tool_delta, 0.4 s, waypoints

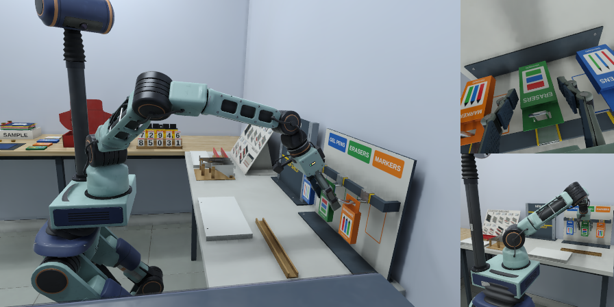R 314 349 821, 56 82 11, -19 0 98, 78. Base. Camera 505, 1 26 96, 100 -5 0

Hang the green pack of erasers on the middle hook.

R531500425 B500500500
